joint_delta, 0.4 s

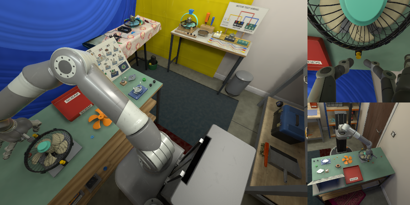R joints 4 48 54 90 -80 59 -40, 677 340 144, 38 8 -92, -12 99 4, 28, tips 0 -27 176, 30 124 157, 0 24 178, -30 125 157. Torso joints 717. Base. Camera -14 100 777, 37 -46 -81, -78 -63 0

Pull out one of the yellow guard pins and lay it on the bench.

R493503479531465452566499t500500500i500500501m500500500r500500500 B500500500
